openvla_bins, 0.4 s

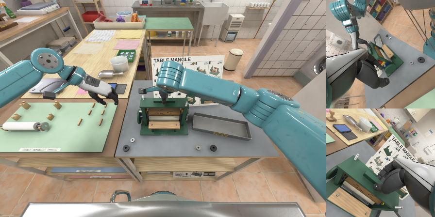R 5 -42 552, 0 64 77, 0 -77 64, 14, tips 15 31 125, 21 59 126, 4 60 125. L -225 -24 506, 0 50 87, -100 0 -1, 20, tips 15 -22 124, 16 -71 125, 6 -44 75. Base. Head 0 50. Camera 595, 0 -64 -77

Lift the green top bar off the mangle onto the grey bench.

128 118 117 129 127 129 0 129 144 122 127 119 124 128 122 126 128 128 128 128 128 128 54 128 128 128 128 128 128 128 128 128 128 128 128 128 128
